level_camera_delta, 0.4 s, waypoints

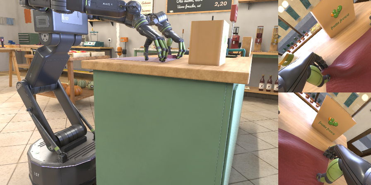R 70 53 893, 0 100 1, 88 0 -48, 63, tips 15 8 124, 21 85 125, 4 86 125, -13 86 122, -27 88 110. L 190 53 1100, 0 100 0, -88 0 48, 23, tips 16 -27 124, 21 -63 125, 4 -66 125, -12 -61 122, -28 -63 110. Camera 948, 1 23 97, 100 -2 0

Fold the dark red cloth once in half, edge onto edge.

R500502500501500501502t500500500i500500500m500504501r500501500l500500500 L503502499500500500547t500522500i500471500m500475499r500475500l501474500
